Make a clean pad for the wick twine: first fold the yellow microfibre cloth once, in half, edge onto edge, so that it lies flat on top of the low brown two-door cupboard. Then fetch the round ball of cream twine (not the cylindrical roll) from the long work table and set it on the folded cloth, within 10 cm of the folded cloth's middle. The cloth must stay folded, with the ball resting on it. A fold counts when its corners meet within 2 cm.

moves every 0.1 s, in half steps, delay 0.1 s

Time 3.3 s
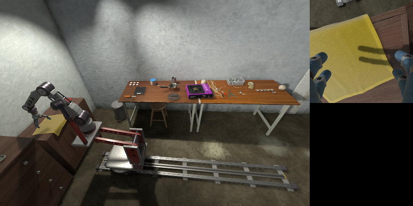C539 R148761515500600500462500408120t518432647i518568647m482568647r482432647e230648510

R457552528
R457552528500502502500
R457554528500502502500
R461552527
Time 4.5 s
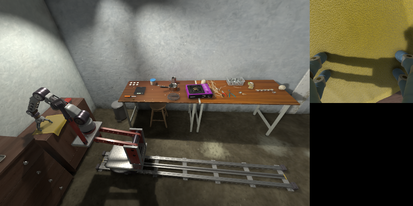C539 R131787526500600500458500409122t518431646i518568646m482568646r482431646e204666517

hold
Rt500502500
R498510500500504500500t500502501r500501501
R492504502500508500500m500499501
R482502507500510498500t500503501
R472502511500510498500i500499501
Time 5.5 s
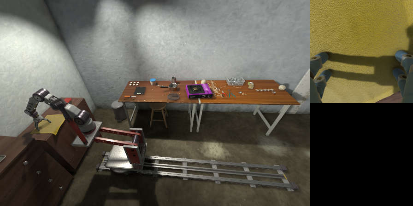C539 R121786529500600500448500414119t519433647i518568647m482568647r482433647e198672519

R457502516500510500500
R463504515500510500500t500499500i500499500
R476504511500508500500
Rr500500501
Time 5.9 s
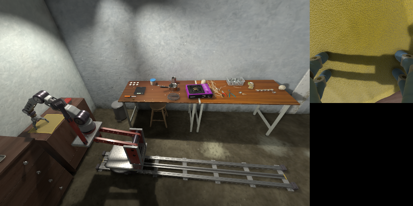C539 R113786533500600499442500418120t519433647i518568647m482568646r482432646e194677521

Ri500499500m500499501
hold
Rt500501500m500498501
R500486500t500504500i500497500m500496500r500503500
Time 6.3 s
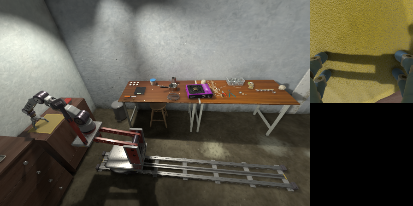C539 R112786533500600500442500419120t519432647i518568647m482568647r482432647e194677521

R500460500500502498500t500507500i500493500m500492500r500506500
R506438494498522498500t500510500i500491500m500490500r500509500
R515428487498552498500t500509500i500490500m500490500r500510500
R531440473498570498500t500507500i500489500m500489500r500510500
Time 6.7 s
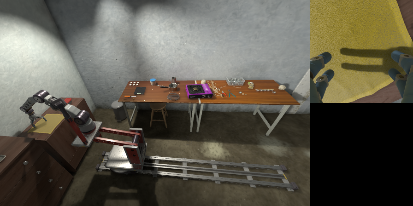C539 R113777532501600499432500427103t519441647i518560647m482559647r482440647e196674520

R550460460496574498500t500505500i500489500m500489500r500510500
R562478450496574498500t500505500i500489500m500489500r500510500
R566490447496576498500t500506500i500489500m500489500r500510500
R566498447496576498500t500507500i500489500m500490500r500510500
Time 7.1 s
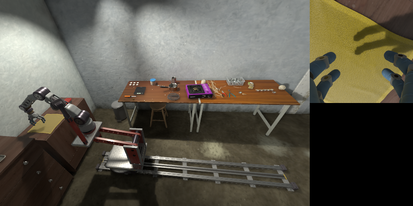C539 R125769523501600496403499474083t519448647i518547647m482546647r482452647e206664517

R566500447496576498500t500508500i500495500m500496500r500510500
R566502447496576500500t500508500i500495500m500496500r500504500
R566502449498576500500t500509500r500504500
R566502447498574500500t500504499i500488498m500488498r500512498
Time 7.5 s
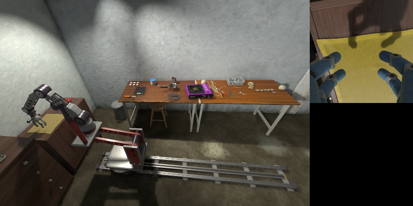C539 R139769511497600493405500531065t519458647i518539647m482539647r482461647e218655512

R566502447496574502500t500516497i500472493m500472493r500529493
R560502450496566502500t500501500i500501500m500501500r500499500
R552502458498550502500t500499501
R533502473498530502500
